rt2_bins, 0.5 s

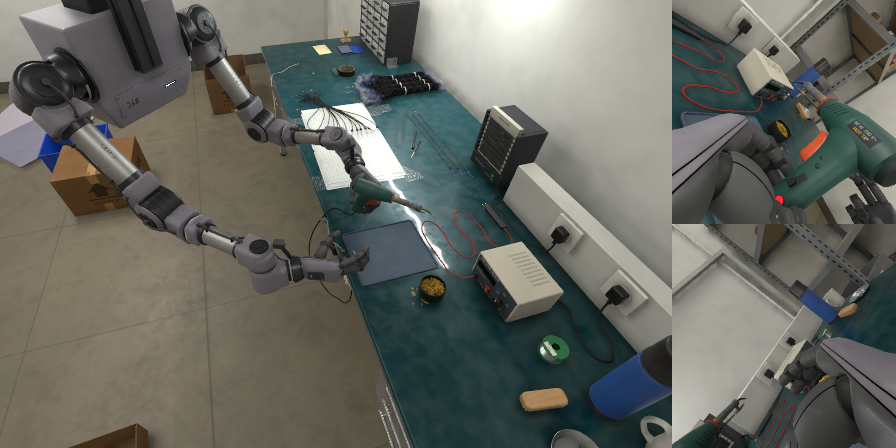R 702 -17 904, 15 99 1, 99 -15 0, 75, tips 15 2 125, 25 91 125, 5 92 125, -11 40 66, -27 37 60. L 641 153 873, 18 -98 -13, -95 -20 22, 30, tips 16 -23 124, 22 -69 126, 5 -68 125, -13 -67 122, -31 -62 109. Base. Camera 968 -539 1603, -35 59 -73, 86 51 0

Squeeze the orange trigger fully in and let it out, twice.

0 120 165 141 127 129 168 57 128 128 128 128 128 128 128 128 128 128 128 128 128 128 128 147 110 133 98 103 112 215 128 128 128 128 128 128 128 128 128 128 128 128 128 128 128 128 128 128
